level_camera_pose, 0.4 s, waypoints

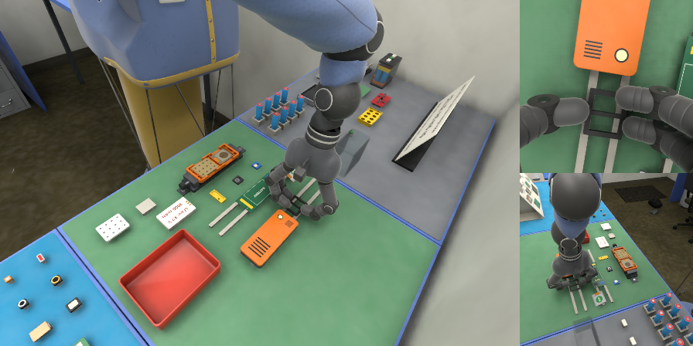R 117 509 358, -12 98 -17, -83 0 56, 25, tips 0 -26 159, 15 17 158, -15 26 161. Camera 1325, 6 75 66, 100 -8 0
R529627339488598483417500556025t500500500i500500500m500500500

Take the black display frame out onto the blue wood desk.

R529627340488598483417500556032t500496500i500504500m500504500
